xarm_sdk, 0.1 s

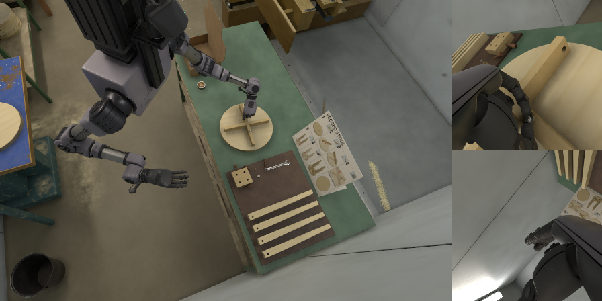R 310 -284 1374, 53 17 83, 81 18 -56, 96, tips 15 -12 123, 26 105 124, 5 106 125, -16 106 122, -40 102 103. L 402 389 926, 0 0 -100, -29 96 0, 4, tips 15 -33 109, 22 -58 110, 5 -45 63, -12 -43 57, -28 -40 51. Base. Camera 591 -510 2409, -12 38 -92, 91 42 5
right.set_servo_cartesian([310.2, -284.4, 1374.4, -34.1, -2.4, -75.7])
right.set_gripper_position(850)
right.move_thumb(15.1, -12.1, 123.1)
right.move_index(25.9, 105.4, 124.4)
right.move_middle(5.0, 106.3, 125.3)
right.move_ring(-16.1, 106.2, 121.7)
right.move_little(-39.7, 102.0, 103.2)
left.set_servo_cartesian([402.4, 389.3, 926.1, -179.8, -0.2, -163.0])
left.set_gripper_position(33)
left.move_thumb(15.0, -33.2, 108.6)
left.move_index(21.9, -58.4, 110.1)
left.move_middle(5.0, -45.4, 63.4)
left.move_ring(-11.8, -42.8, 56.8)
left.move_little(-27.8, -40.2, 51.1)
base.move(0.0, 0.0, 0.0)

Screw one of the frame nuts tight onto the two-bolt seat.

right.set_servo_cartesian([309.9, -284.5, 1374.3, -34.1, -2.4, -75.7])
right.move_thumb(15.0, -12.0, 123.1)
right.move_ring(-16.1, 106.2, 121.8)
left.set_servo_cartesian([401.0, 389.3, 925.0, -179.8, -0.2, -163.0])
left.set_gripper_position(64)
left.move_thumb(15.0, -30.1, 108.6)
left.move_index(21.9, -61.7, 110.0)
left.move_middle(5.0, -45.2, 63.8)
left.move_ring(-11.6, -42.4, 56.9)
left.move_little(-27.6, -40.3, 51.1)
base.move(0.1, 0.0, 0.0)
